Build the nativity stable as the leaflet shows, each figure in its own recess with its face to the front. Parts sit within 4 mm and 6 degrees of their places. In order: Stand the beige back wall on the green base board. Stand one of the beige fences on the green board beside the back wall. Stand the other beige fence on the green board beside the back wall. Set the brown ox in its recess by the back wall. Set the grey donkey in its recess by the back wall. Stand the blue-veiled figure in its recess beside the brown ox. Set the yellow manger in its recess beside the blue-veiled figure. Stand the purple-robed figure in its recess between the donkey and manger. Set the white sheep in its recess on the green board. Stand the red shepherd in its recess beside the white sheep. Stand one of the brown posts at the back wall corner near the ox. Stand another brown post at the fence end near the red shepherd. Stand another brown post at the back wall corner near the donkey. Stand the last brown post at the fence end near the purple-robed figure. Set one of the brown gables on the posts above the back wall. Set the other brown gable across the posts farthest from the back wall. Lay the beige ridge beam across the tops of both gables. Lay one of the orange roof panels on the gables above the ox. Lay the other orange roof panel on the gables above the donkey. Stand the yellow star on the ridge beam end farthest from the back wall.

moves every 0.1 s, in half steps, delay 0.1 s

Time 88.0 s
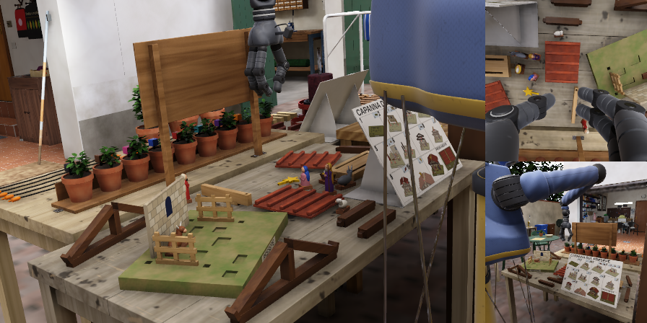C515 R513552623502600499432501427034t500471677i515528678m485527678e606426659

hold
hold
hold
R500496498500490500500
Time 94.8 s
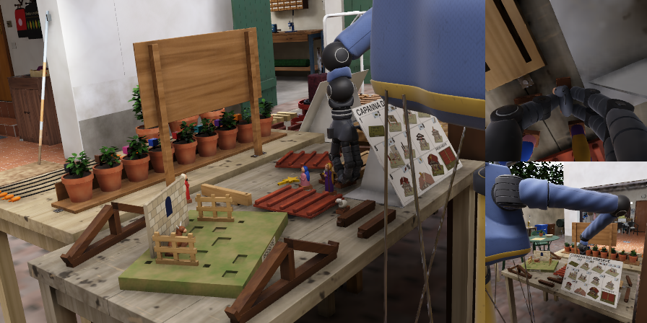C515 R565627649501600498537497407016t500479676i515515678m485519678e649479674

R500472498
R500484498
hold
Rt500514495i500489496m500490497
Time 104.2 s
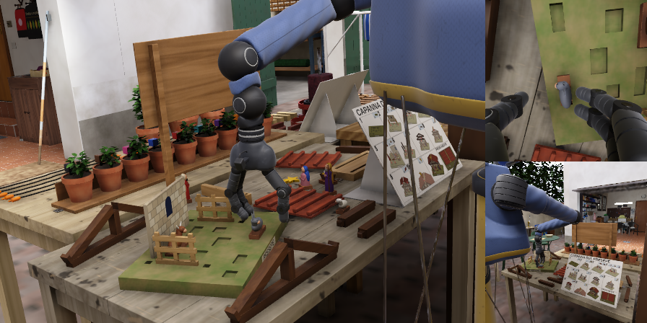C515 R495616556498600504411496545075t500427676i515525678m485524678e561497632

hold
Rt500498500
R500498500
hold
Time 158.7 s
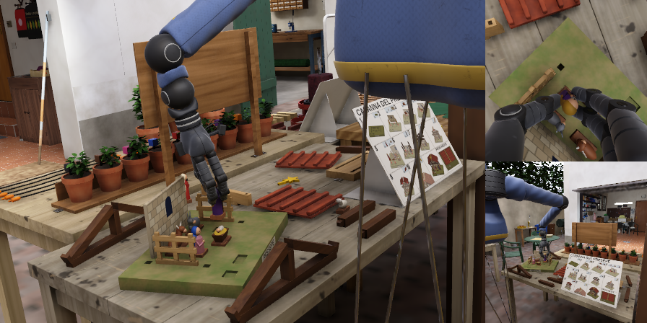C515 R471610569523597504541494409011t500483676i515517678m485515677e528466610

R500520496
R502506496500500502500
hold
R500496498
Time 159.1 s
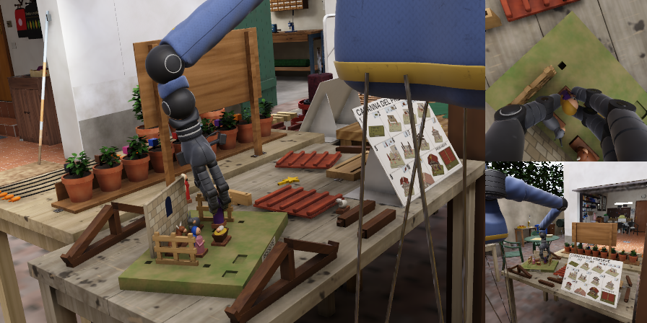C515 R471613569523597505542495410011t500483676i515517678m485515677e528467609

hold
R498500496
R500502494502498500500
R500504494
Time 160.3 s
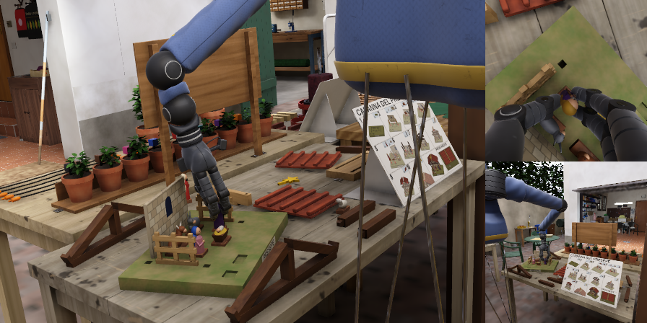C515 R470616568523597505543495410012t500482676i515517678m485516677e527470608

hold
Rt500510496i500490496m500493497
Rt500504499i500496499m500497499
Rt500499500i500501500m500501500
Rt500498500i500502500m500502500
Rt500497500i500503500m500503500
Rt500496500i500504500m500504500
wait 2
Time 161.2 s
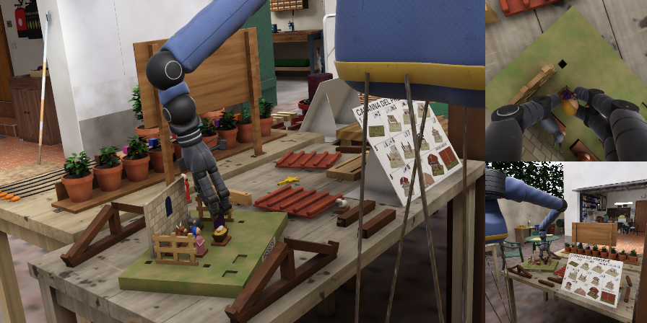C515 R470616569523597505543495410021t500477676i515522678m485520678e527470608

Rt500499500m500502500
Rt500499500m500502500
hold
Rt500499500
hold
R500494498t500496500i500503500m500504500
R500476498t500491500i500509500m500509500
R502454498
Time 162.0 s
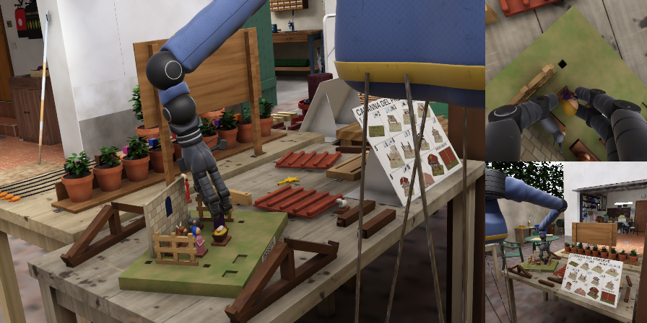C515 R470616569523597505543495410028t500474676i515524678m485524678e527469608

R508432499498492500500e509450515
R520420503496484500500
R539430510494470500500
R555456517490456501500
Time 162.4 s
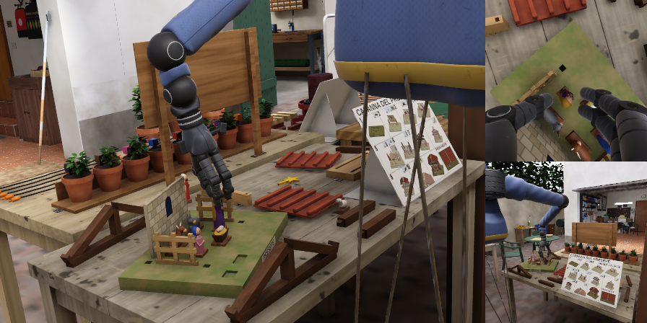C515 R473602570521598506550494414042t500467676i515532678m485531678e532457614

R568478522488448501500
R572492524490446501500
R575502521490444501500e552476535
R578506523490444501500
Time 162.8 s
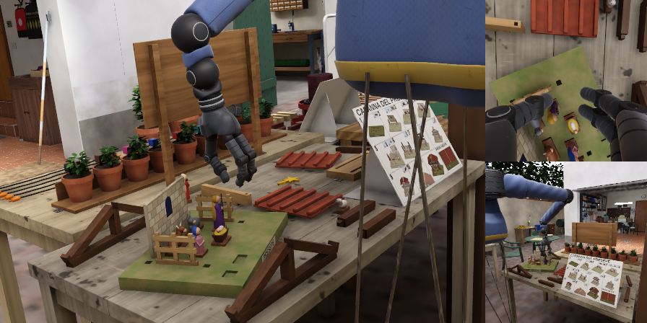C515 R485598574518598506576490435042t500467676i515532678m485531678e541452620

R582510525490444501500e575508543
R584514525492444501500
R586514527492446501500
R584512529492446501500
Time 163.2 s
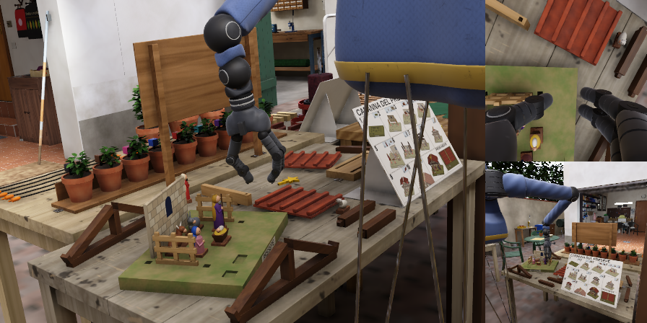C515 R505601580515599506596487477042t500467676i515532678m485531678e559450630

R584514527492444501500
R584516525494444500500
R584516525494446500500
R582516525494444502500
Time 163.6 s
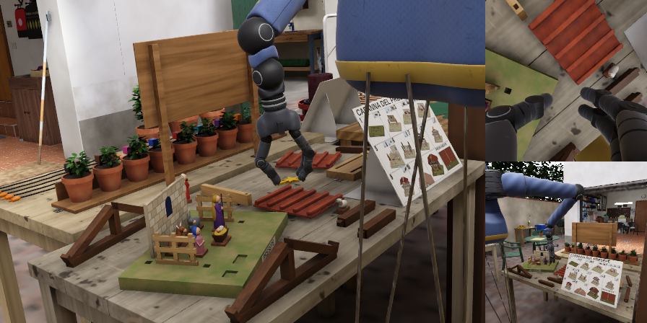C515 R522604586512599506597487518042t500467676i515532678m485531678e574448636

R580518527494444502500
R578520525496444500500
R574520523496446500500
R567520520496448502500
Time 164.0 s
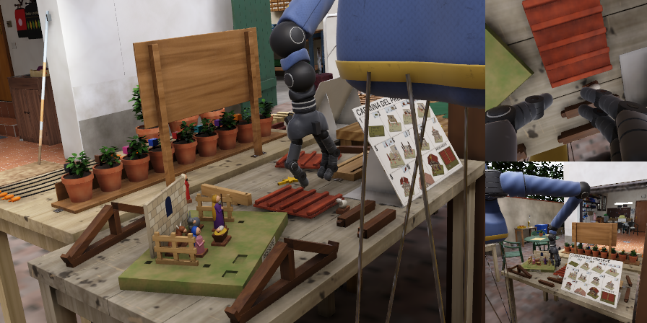C515 R539609592509599506582489556042t500467676i515532678m485531678e590448641

R559520518498454502500
R549522515498460500500
R533526508500472500500e627598510
R518528505500484500500e668662499
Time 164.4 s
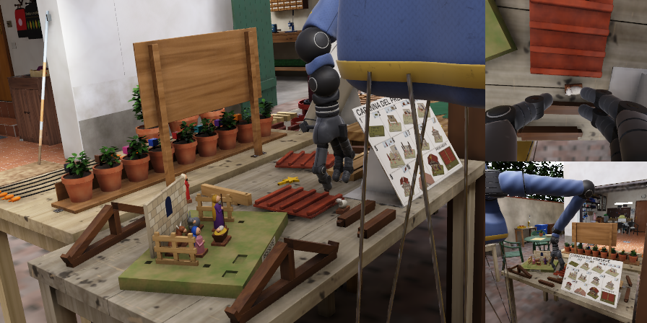C515 R550614596506600506560492580042t500467676i515532678m485531678e605454643

R518522505500492500500e626622494
hold
hold
hold
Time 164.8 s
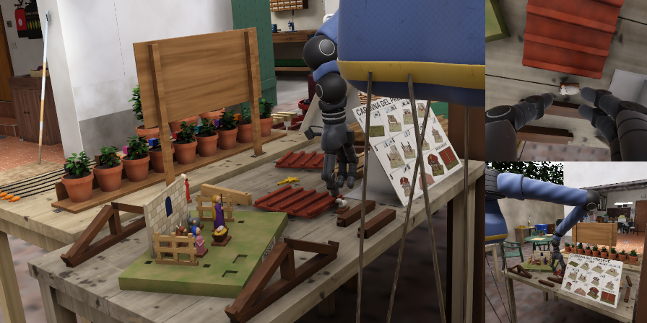C515 R553618597506600505556492583042t500467676i515532678m485531678e620469642

hold
hold
R504514504
R506532508e522534495
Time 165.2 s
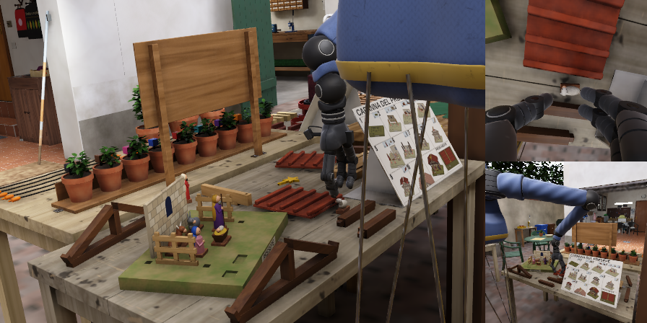C515 R552618596506600506556492583042t500467676i515532678m485531678e620469642

R506542508e536552492
R506542506
R504534502
R502524500502500502500
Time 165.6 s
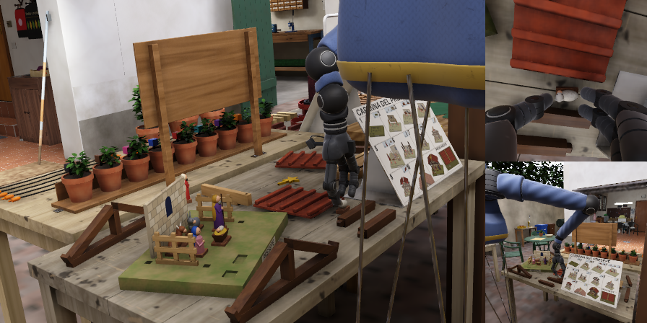C515 R553626598506600505556492582042t500467676i515532678m485531678e623477641

R500510498
hold
hold
Rt500504500i500496500m500497500
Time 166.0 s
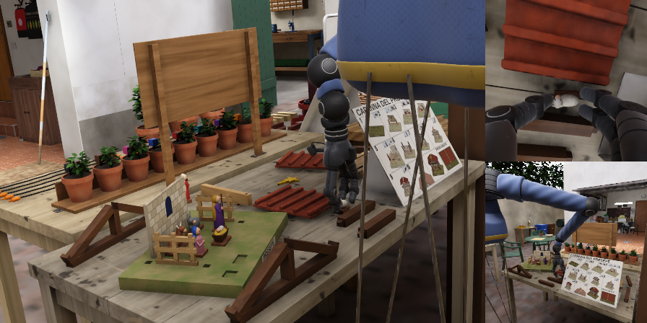C515 R554629599505600506556492582042t500467676i515532678m485531678e623479640

Rt500505500i500495500m500496500
Ri500495500m500496500
Rt500505500i500495500m500496500
Rt500505500i500495500m500496500
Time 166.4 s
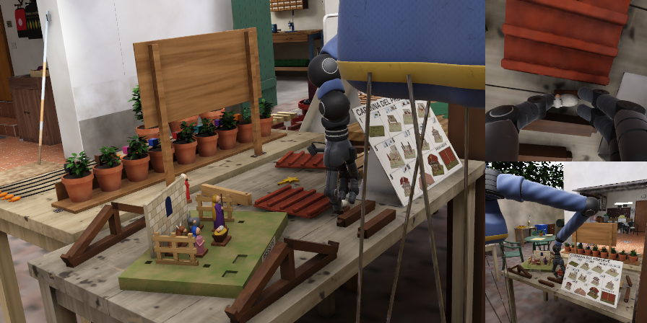C515 R554629599505600506556492582034t500471676i515528678m485528678e624479640

Rt500505500i500495500m500496500
Rt500505500i500495500m500496500
Rt500501500i500495500m500496500
R500498498t500499500i500494500m500496500
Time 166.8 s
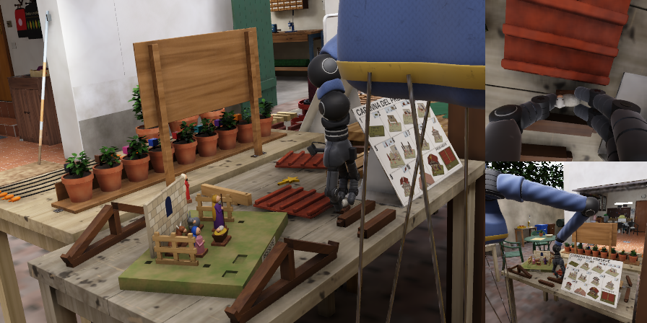C515 R554629599505600506556492582024t500477677i515522678m485524678e624479640

Ri500494500m500495500
Ri500494500m500495500
Ri500493500m500495500
Ri500493499m500494500
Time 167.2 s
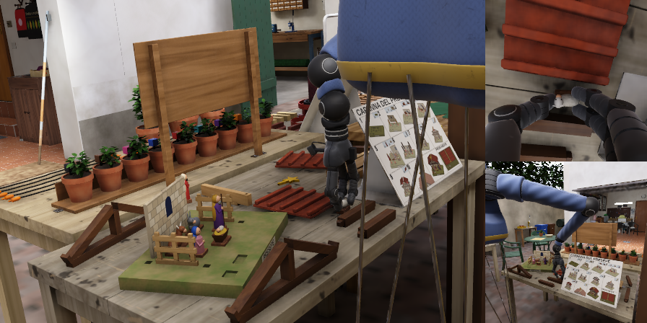C515 R554629599505600506556492582022t500474677i515517679m485521678e624479640

Ri500492499m500494500
Ri500492499m500493500
Rt500502499m500492499
Rm500492498
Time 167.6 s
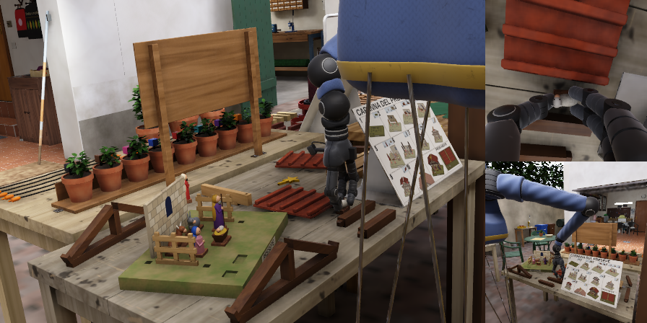C515 R554629599505600506556492582020t500473677i515513680m485518679e624479640

Rt500502499m500491498
hold
Rt500502499m500492499
Rt500506498i500495498m500495498
Rt500512497i500491496m500492496
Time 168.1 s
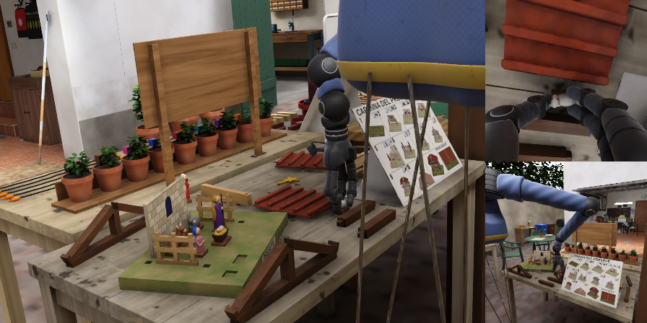C515 R554629599505600506556492582019t500470677i515510679m485513680e623479640

Rt500517494i500487494m500488494
Rt500518494i500487494m500487494
R500498498
R500488498
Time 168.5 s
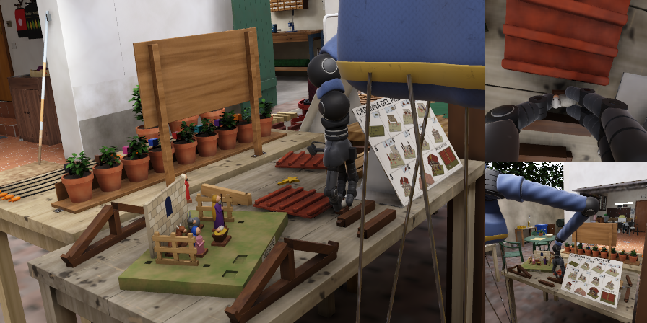C515 R554629599505600506556492582015t500473676i515508678m485511678e623479640

R500478498
R500470496t500509497i500492496m500493497
R500468496
R500476498
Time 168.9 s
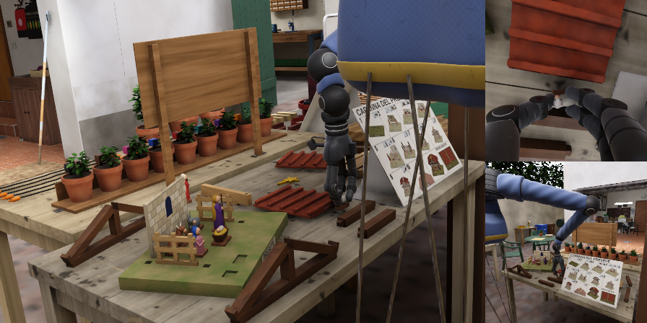C515 R554625599505600506556492582013t500474676i515508678m485511678e625477640

Ri500492497
hold
hold
R500486498t500508498i500494497m500495498
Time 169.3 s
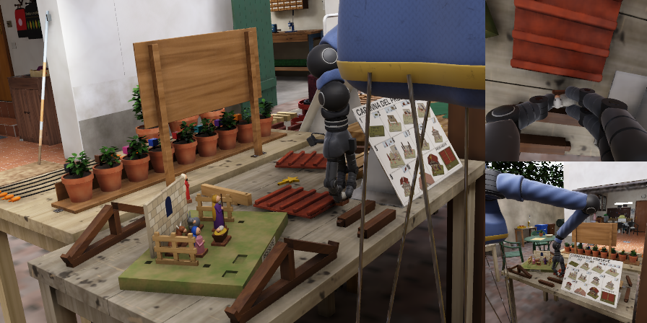C515 R554623599505600506556492582013t500474676i515508678m485511678e625476641

R500474496t500502499i500506499m500506500
R500468496t500496500i500518500m500517500
R500472498t500493500i500518500m500519500
Rt500493501i500521500m500517500
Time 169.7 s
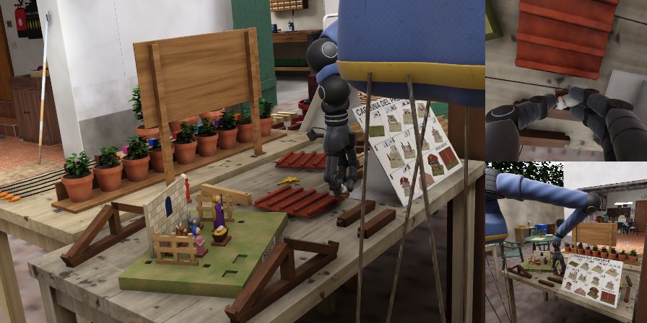C515 R554618599505600506556492582029t500471676i515521678m485525678e627473641

Ri500517500m500511500
Ri500514500m500507500
Ri500506500m500502500
R500496496i500497500m500497500
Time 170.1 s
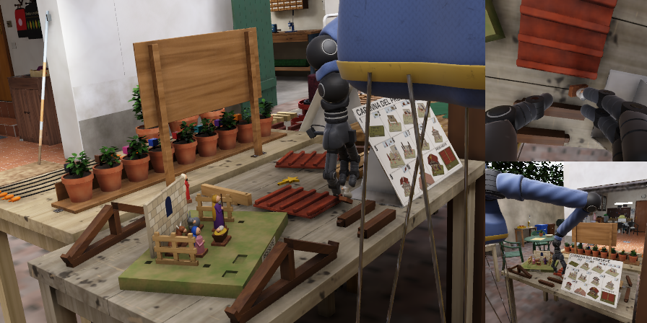C515 R554618599505600506556492582047t500467677i515537678m485536678e627473641

Ri500494500m500496500
Rm500496500
hold
Rt500497500i500501500m500502500
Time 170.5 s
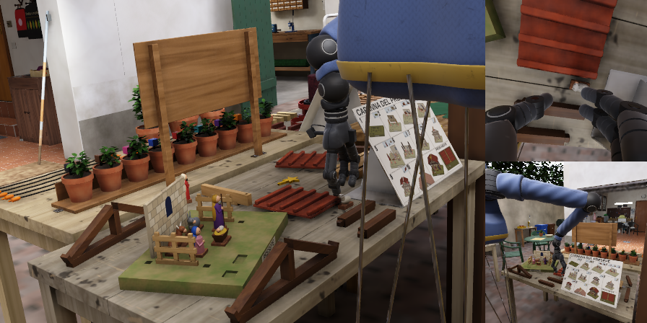C515 R554618599505600506556492582042t500467677i515532678m485532678e626473641

R489492491500506500500t500489500i500510500m500511500
R479482479500516500500t500481500i500519500m500519500
R460476464500528502500t500476500i500524500m500524500
R445476453500538502500t500475500i500525500m500525500e442506500
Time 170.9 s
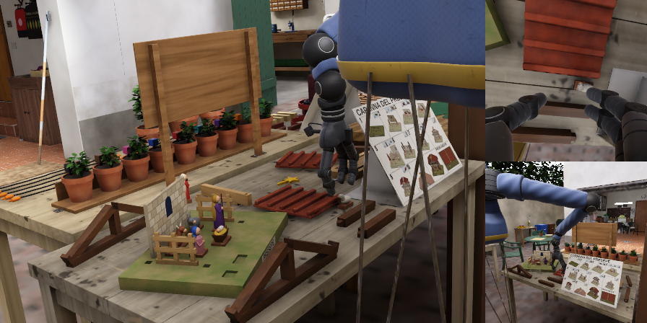C515 R549615595505600506565493576078t500449677i515549678m485549678e622473641

R431480448500546504500i500517500e428506499
R422484447500554504500e424514495
R425492455500558502500
R428498467500558504500
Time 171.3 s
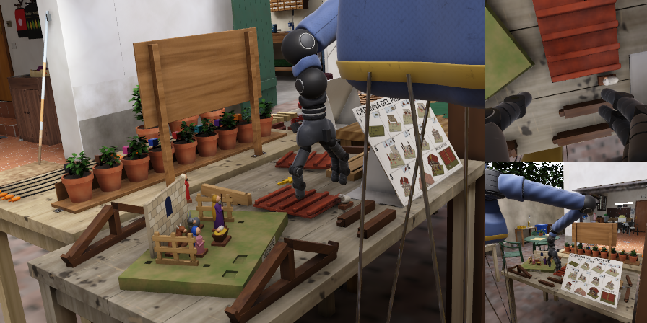C515 R536612586504600504586494551111t500433677i515566678m485566678e609474641

R437502486500558504500
R448506501500560504500
R461506522498560504500
R475506542500560504500e518508501
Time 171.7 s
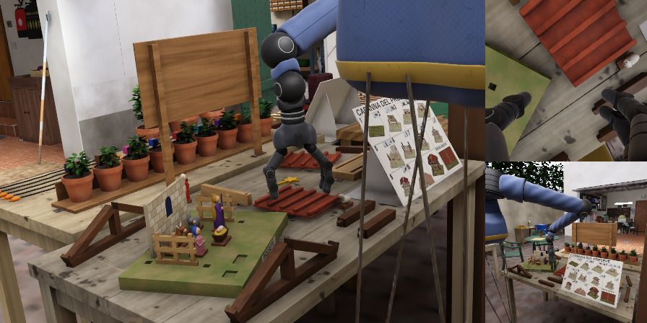C515 R524614584504600503599496510111t500432677i515566678m485566678e599480639

R488506563500560504500e534502504
R499508574500558504500e546502505
R509506584500556504500
R516504587498552502500
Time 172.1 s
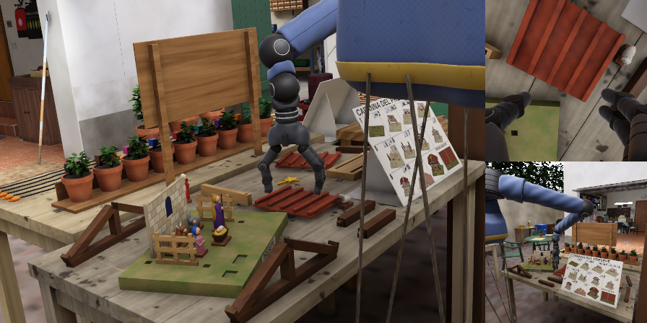C515 R521616598502600502594498467111t500432677i515566678m485566678e604481639

R521504581498546502500
R518502569500540502500
R515510549502530502500
R510520529502518500500
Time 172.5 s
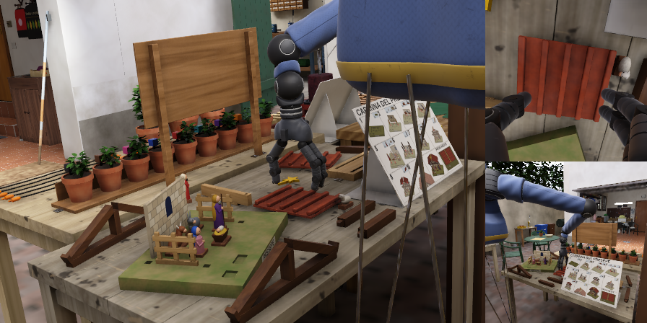C515 R525617615502600500578499438111t500432677i515566678m485566678e615481640

R505518514500508500500
hold
hold
R502496496502500500500
